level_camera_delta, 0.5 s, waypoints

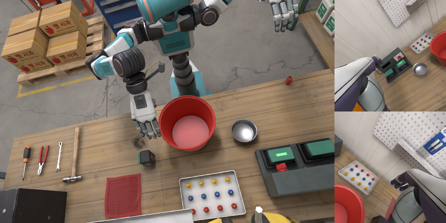R -180 617 264, 0 100 0, 13 0 -99, 93, tips 15 -10 122, 21 103 119, 4 105 123, -13 105 119, -28 101 98. L 230 545 579, -1 100 -1, -16 1 99, 93, tips 15 36 105, 21 -130 99, 4 -131 103, -13 -131 101, -32 -123 79. Camera 1001, -20 89 42, 98 22 0

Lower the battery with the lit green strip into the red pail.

R501500501 L540596492493472506500t500482511i500517514m500517514r500513510l503510511
